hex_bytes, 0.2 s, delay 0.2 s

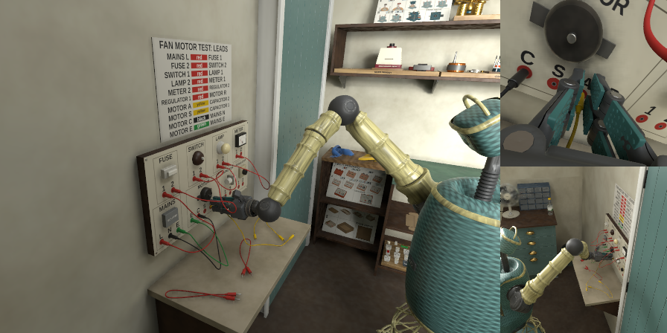R -121 538 1036, -85 17 50, 47 -16 87, 11. Base. Camera 1500, 1 34 94, 100 -2 0

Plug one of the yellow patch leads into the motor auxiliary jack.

7F68027C580F805813C9A800800800
